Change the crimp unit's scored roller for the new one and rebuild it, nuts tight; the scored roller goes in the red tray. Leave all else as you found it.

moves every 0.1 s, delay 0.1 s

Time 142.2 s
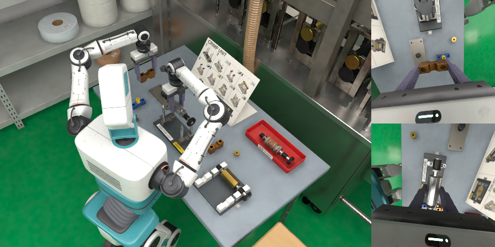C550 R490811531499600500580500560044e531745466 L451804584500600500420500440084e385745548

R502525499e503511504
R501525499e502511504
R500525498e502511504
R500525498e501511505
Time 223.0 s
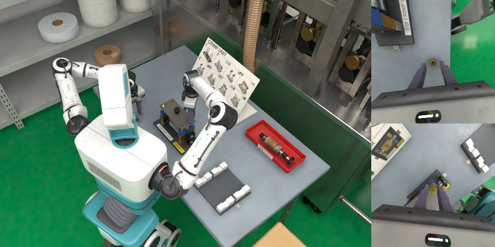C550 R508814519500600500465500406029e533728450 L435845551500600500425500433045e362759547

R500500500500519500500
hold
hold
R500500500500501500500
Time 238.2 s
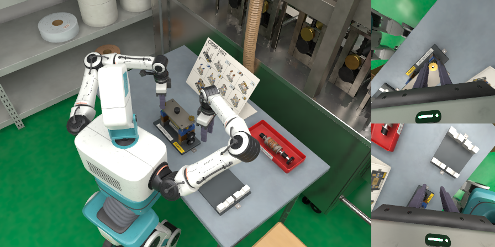C550 R525804485500600500450500413046e547725414 L473814542499600500520500598028e400756552

L502499500500556499500
L502499499500556499500
L502499499500556500500
L502499499500556500500e502505501
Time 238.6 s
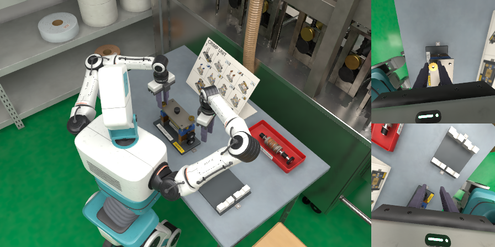C550 R525804485500600500450500413046e547725414 L473814542499600500586500551028e400759553

L502499499500556500500
L501499499500556500500
L501499499500556500500e501504501
L501499499500556500500
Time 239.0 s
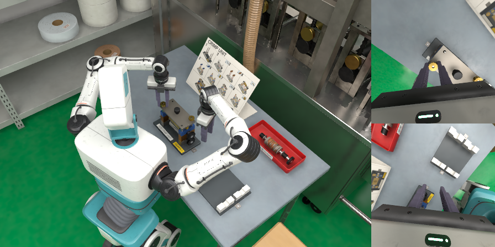C550 R525804485500600500450500413046e547725414 L473814542500600500596500470028e401761553

L501499499500556500500
L500499499500556500500e501505501
L500499499500556501500
L500499499500556501500
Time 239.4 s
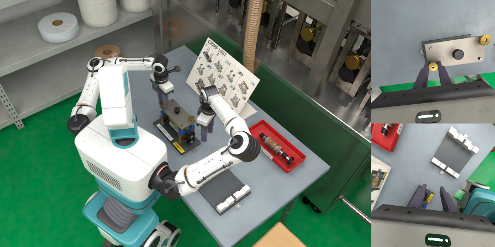C550 R525804485500600500450500413046e547725414 L474814542500600500542500409028e401763554

L500499499500543500500e501502500
L500499500500521500500
hold
hold
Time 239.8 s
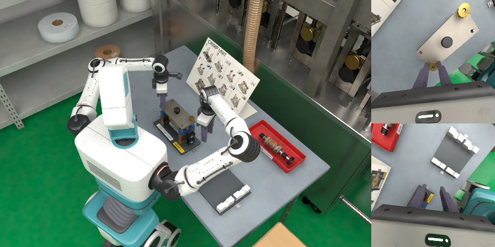C550 R525804485500600500450500413046e547725414 L474814542500600500504500400028e402764554

hold
L500499500500500500510
L500499500500500500509
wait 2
L500500500500488500500
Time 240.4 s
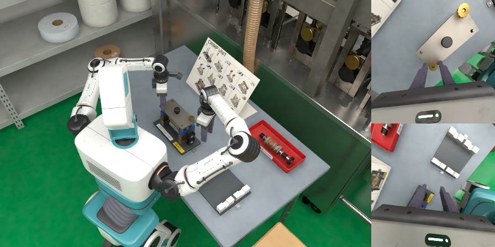C550 R525804485500600500450500413046e547725414 L474814542500600500504500400037e402764554

L500500500500465500500
L500500500500449500500
L500500499500445500500e498493499
L500500499500445500500
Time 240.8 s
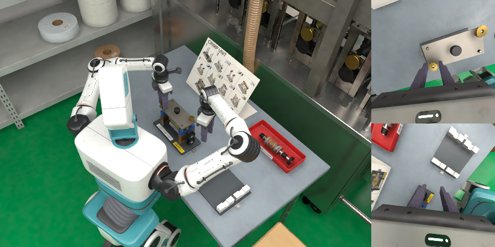C550 R525804485500600500450500413046e547725414 L474814542500600500563500423037e401763553

L499500500500444500500
L500500501500444500500e498494499
L500500500500444500500
L500500500500444500500
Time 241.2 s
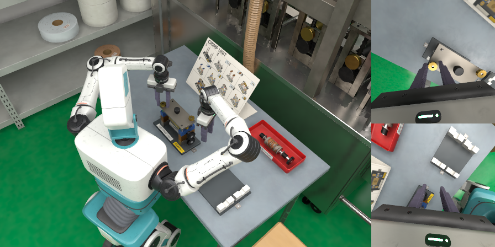C550 R525804485500600500450500413046e547725415 L474814542500600500600500495037e401760553

L500500500500444500500e499492498
L500500500500444499500
L500500500500445499500
L499500500500445500500e499493498
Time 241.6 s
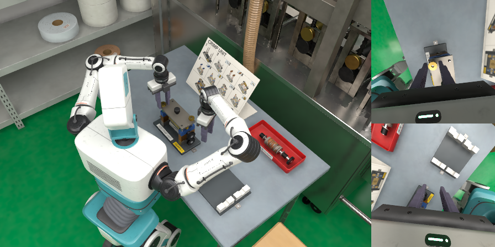C550 R525804485500600500450500413046e547725414 L474814542500600500571500571037e400758552

L500500500500444500500
L501500500500444500500
L500500500499444500500e499492498
L500500500499444500500
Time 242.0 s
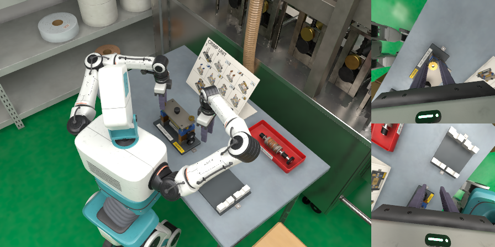C550 R525804485500600500450500413046e547725414 L474814542500600500495500600037e400754551

L500499500500444500500
L500500500500445500500e499491497
L500500500500445500500
L500500500500444500500
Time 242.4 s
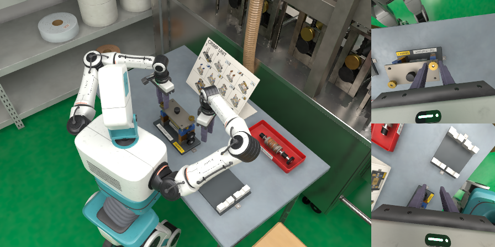C550 R525804485500600500450500413046e547725414 L474814542500600500423500563037e399751550

L500500500500444500500e498490496
L500500500500444499500
L500500499500444500500
L500500500500444500500e500490496
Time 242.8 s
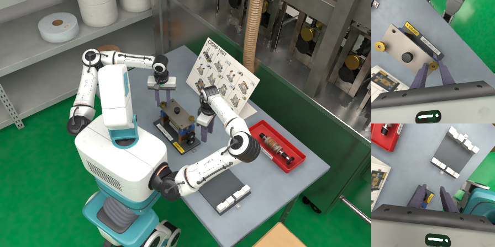C550 R525804485500600500450500413046e547725414 L474814542500600500401500484037e399747549

L500500500500445500500
L500500500500445499500
L500500500500444500500e499488494
L500500500500456500500
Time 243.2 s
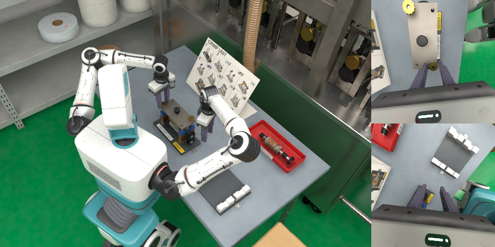C550 R525804485500600500450500413046e547725414 L474814542500600500445500416037e399742547

L500499500500479500500
hold
hold
L500500500500500500463
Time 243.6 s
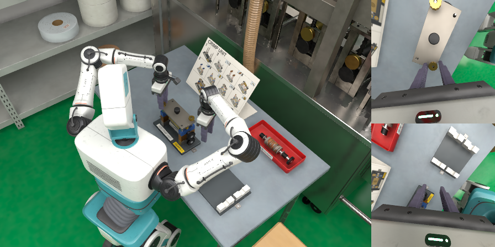C550 R525804485500600500450500413046e547725414 L474814542500600500462500408037e399741546

hold
hold
hold
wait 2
L500500500500513500500
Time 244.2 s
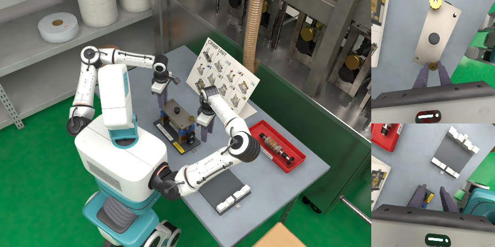C550 R525804485500600500450500413046e547725414 L474814542500600500462500408028e399741546

L500500500500535500500
L500500500500550500500e500509505
L500500500500555500500
L500500500500556500500
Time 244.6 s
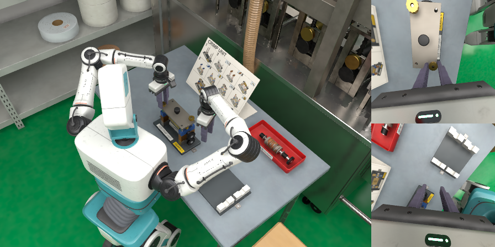C550 R525804485500600500450500413046e547725414 L474814542500600500419500441028e399745548

L500500500500556500500e500508503
L501500500500556500500
L501500500500556500500
L501500500500556500500
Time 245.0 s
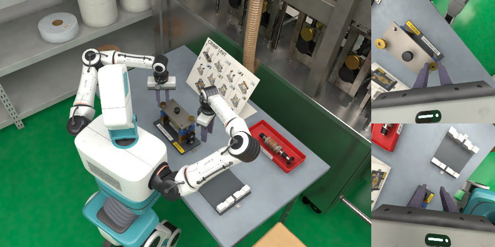C550 R525804485500600500450500413046e547725414 L473814542500600500402500520028e399749550

L501500500500555500500e501508503
L501500500500555500500
L501500500500556500500e501506502
L501500500500556500500
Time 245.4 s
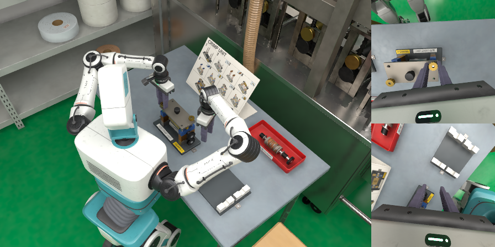C550 R525804485500600500450500413046e547725414 L473814542500600500449500586028e399753551

L502500500500556500500
L502500500500556500500e502507502
L502500500500556500500
L502500500500556500500
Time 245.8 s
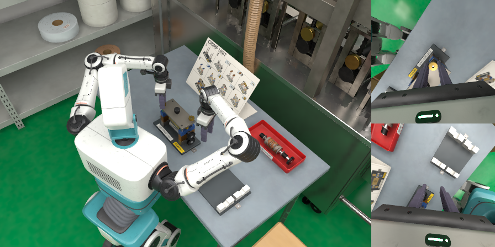C550 R524804485500600500450500413046e547725414 L473814542500600500530500595028e400756552

L502500499500556500500e502505501
L502500499500556499500
L501500499500556500500
L501500499500556500500e502505501
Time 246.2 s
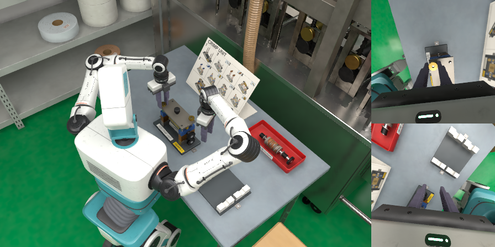C550 R525804485500600500450500413046e547725414 L473814542500600500591500542028e401759553

L501500499499556500500
L501499499499556500500
L501499499500556500500e501505501
L501499499500556500500
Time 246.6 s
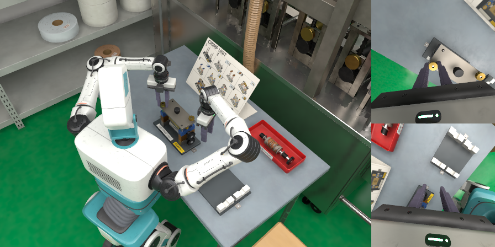C550 R525804485500600500450500413046e547725414 L473814542500600500592500461028e401762553

L501499499500556500500
L500499499500556500500e501505501
L500499499500556500500
L500499500500543501500
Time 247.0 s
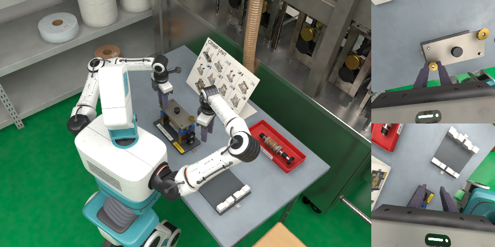C550 R525804485500600500450500413046e547725414 L474814542500600500533500405028e401764554

L500499500500521500500
L500499500500506500500
hold
hold
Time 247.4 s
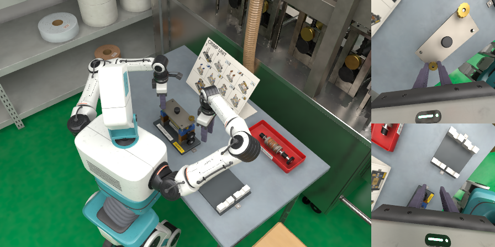C550 R525804485500600500450500413046e547725414 L474814542500600500503500400028e402765554

L500499500500500500510
L500499500500500500509
hold
hold
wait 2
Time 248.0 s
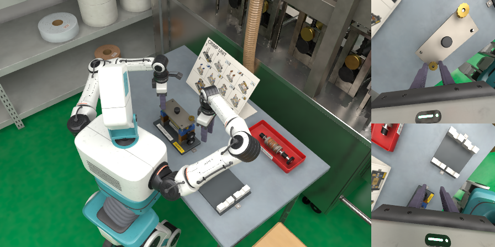C550 R525804485500600500450500413046e547725414 L474814542500600500504500400037e402765554

L500501500500487500500e500495499
L500501500500465500500
L500500500500450500500
L500500500500445500500
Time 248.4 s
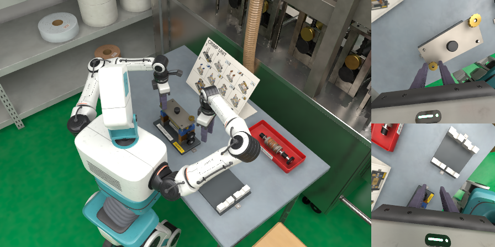C550 R525804485500600500450500413046e547725414 L474814542500600500546500411037e401764553

L500500500500444500500e498493499
L500500499500444500500
L500499500500444500500
L500500500500444500500e497494499
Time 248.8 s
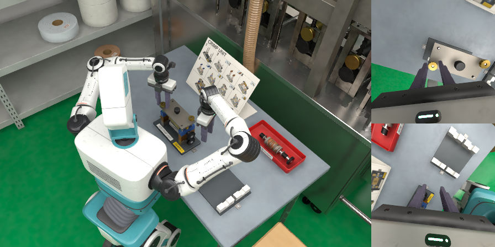C550 R525804485500600500450500413046e547725414 L474814542500600500597500475037e401761553

L500500500500444500500
L500500500500445500500
L500500500500445500500e498492498
L500500500500444500500
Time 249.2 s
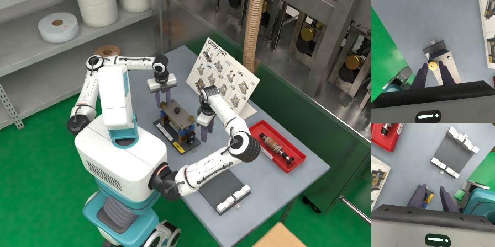C550 R525804485500600500450500413046e547725414 L474814542500600500584500554037e400758552

L500499500500444500500
L500500500500444500500e499492498
L500500500500444500500
L500500500500444500500
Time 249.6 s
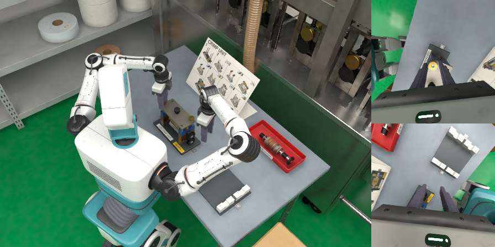C550 R525804485500600500450500413046e547725414 L474814542500600500515500599037e400755552

L500500500500444500500e498492498
L500500500500445499500
L500500499500445500500
L500500500500444500500e498492497
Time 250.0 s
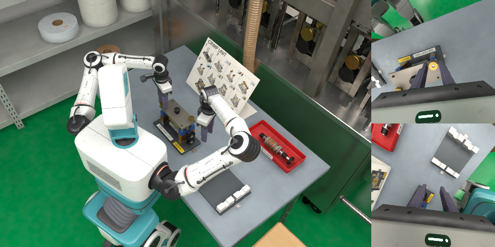C550 R525804485500600500450500413046e547725415 L474814542500600500437500578037e399752551

L500500500500444500500
L500500500500444500500e499490496
L500500500500444500500
L500500500500444500500
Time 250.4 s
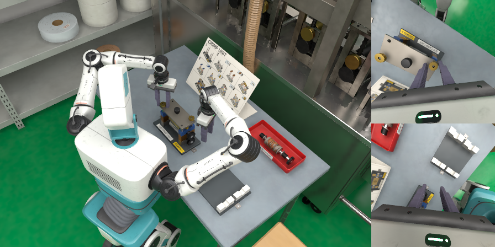C550 R525804485500600500450500413046e547725414 L474814542500600500400500505037e399748549

L500500500500445499500e498490496
L500499500500445499500
L500500500500444500500
L500500500500444500500e500488494
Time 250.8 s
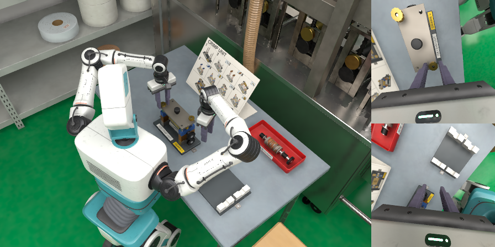C550 R525804485500600500450500413046e547725414 L474814542500600500429500430037e399744547

L500500500500457500500
L500499500500479500500
L500500500
hold
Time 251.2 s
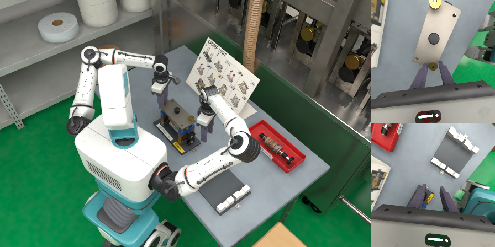C550 R525804485500600500450500413046e547725414 L474814542499600500462500408037e399741546

L500500500500500499463
hold
hold
hold
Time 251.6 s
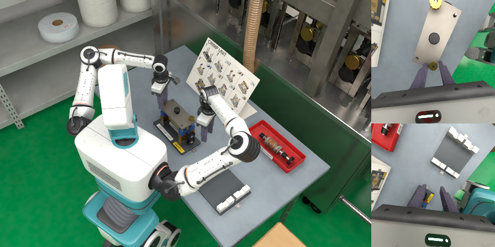C550 R525804485500600500450500413046e547725414 L474814542500600500462500407034e398741546

hold
hold
L500500500500513501500
L500500500500535501500
